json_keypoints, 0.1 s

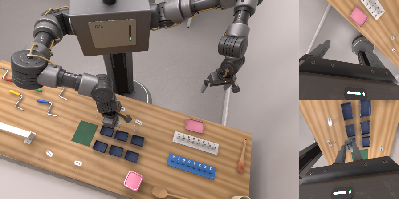R 513 -45 210, 3 6 -100, 92 -39 0, 22. L 441 453 292, 0 0 -100, 0 -100 0, 110. Base. Camera 844 14 1100, -43 12 -89, 17 98 6
{"right": {"points": [509.3, -52.1, 330.1, 493.4, -36.6, 210.3, 531.7, -52.9, 210.3]}, "left": {"points": [440.8, 452.9, 412.0, 440.8, 387.9, 291.9, 440.8, 517.9, 292.0]}, "base": [0.0, 0.0, 0.000]}

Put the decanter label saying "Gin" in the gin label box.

{"right": {"points": [510.4, -47.2, 308.1, 494.9, -36.5, 188.2, 529.0, -51.0, 188.2]}, "left": {"points": [441.1, 453.2, 411.8, 441.1, 388.2, 291.7, 441.0, 518.2, 291.8]}}
